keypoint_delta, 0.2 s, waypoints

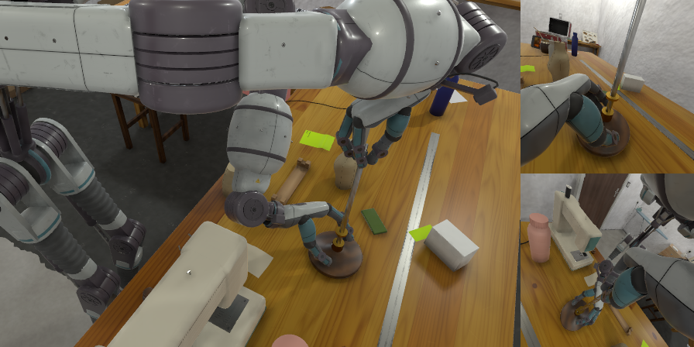R 214 485 542, 0 100 -1, -100 0 -6, 2, tips 21 46 153, 30 66 155, 6 71 155. L 206 785 546, 60 68 -41, -66 15 -73, 64, tips 23 -16 153, 30 -100 155, 6 -101 154. Base. Camera 1602, 2 70 71, 100 -3 0

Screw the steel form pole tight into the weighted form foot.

R499502497495500495506500510t501508498i499495498m500494499 L499508499497501496504499504t490506499i500500500m499502500 B499499500
